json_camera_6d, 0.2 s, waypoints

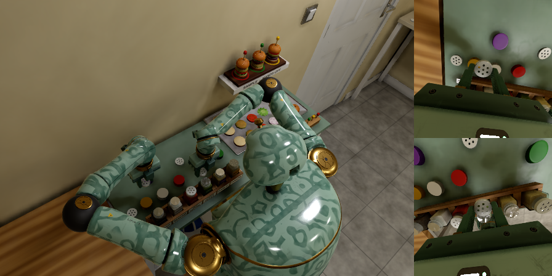R -19 128 1208, -10 61 78, 78 -44 44, 38. L -233 163 1165, -10 61 79, 78 -44 44, 38. Base. Camera 1144, 9 -62 -78
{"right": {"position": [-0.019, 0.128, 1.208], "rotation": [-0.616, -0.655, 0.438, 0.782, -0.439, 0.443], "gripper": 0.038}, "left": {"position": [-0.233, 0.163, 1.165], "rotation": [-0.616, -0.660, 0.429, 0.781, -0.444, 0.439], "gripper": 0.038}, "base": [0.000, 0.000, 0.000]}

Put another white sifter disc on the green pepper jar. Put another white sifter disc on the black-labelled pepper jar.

{"right": {"position": [-0.017, 0.135, 1.198], "rotation": [-0.616, -0.650, 0.444, 0.782, -0.441, 0.440], "gripper": 0.032}, "left": {"position": [-0.188, 0.224, 1.108], "rotation": [-0.618, -0.648, 0.446, 0.780, -0.438, 0.446], "gripper": 0.031}, "base": [0.000, 0.000, 0.000]}
